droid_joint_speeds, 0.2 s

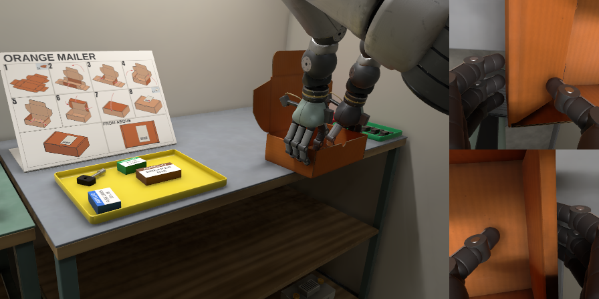R joints 108 25 -123 93 -60 -2 -127, 632 -167 25, 30 -5 -95, 23 -96 13, 51, tips 0 -35 144, 23 34 146, 0 34 146, -23 33 146. L joints 117 16 -123 105 -51 11 -79, 532 32 59, 14 -13 -98, 21 -96 15, 42, tips 0 32 145, 23 -28 146, 0 -28 146, -23 -28 146. Torso joints 681. Base. Camera -157 633 367, 84 -44 -33, -45 -89 5

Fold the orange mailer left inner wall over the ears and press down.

[0.00, 0.00, 0.00, 0.00, 0.00, 0.00, 0.00, 0.49, 0.000, 0.000, 0.000, 0.000, 0.000, 0.000, 0.000, 0.000, 0.000, 0.000, 0.000, 0.000, -0.07, -0.76, -0.13, -0.56, -0.52, 0.36, 0.09, 0.72, 0.000, 0.000, 0.000, 0.000, 0.005, -0.001, 0.000, 0.000, 0.000, 0.000, 0.000, 0.000, 0.000, 0.000, 0.000, 0.00]
